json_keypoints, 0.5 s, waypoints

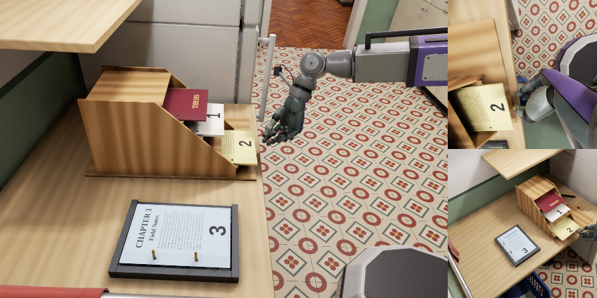R 681 118 51, 38 83 -40, -17 -36 -92, 17, tips 15 32 122, 24 64 123, 7 64 123, -9 31 78, -18 32 70. Base. Camera 530 846 576, 28 -73 -62, -92 -39 4
{"arm": {"points": [635.6, 17.7, 98.9, 684.4, 124.3, 67.5, 678.1, 110.8, 33.6], "thumb": [14.6, 31.9, 122.3], "index": [23.8, 63.8, 123.1], "middle": [6.9, 63.9, 123.0], "ring": [-8.5, 31.2, 78.4], "little": [-17.9, 32.1, 70.0]}, "base": [0.0, 0.0, 0.000]}

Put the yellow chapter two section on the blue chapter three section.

{"arm": {"points": [643.9, 10.5, 97.4, 693.0, 116.8, 65.5, 686.7, 103.3, 31.8], "thumb": [14.7, 31.9, 122.4], "index": [23.5, 64.1, 123.4], "middle": [6.8, 63.9, 122.9], "ring": [-8.6, 31.3, 77.5], "little": [-17.8, 32.3, 70.6]}}
